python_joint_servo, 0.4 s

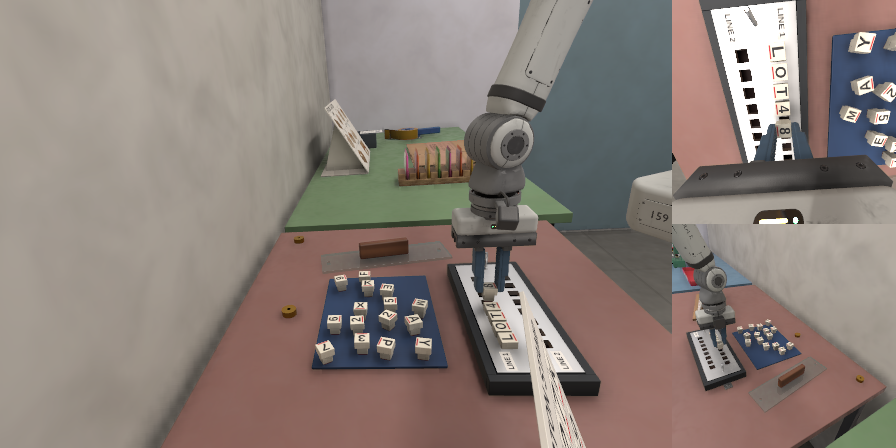R joints 6 37 118 0 25 108, 519 -50 62, 0 0 -100, 91 -41 0, 20. Torso joints 540. Base. Camera 894 394 397, -27 -89 -37, -94 32 -9
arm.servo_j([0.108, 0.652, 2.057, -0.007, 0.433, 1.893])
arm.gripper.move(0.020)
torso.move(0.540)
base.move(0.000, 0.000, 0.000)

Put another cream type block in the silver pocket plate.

arm.servo_j([0.107, 0.659, 2.055, -0.008, 0.428, 1.892])
arm.gripper.move(0.000)
base.move(0.000, 0.000, -0.001)
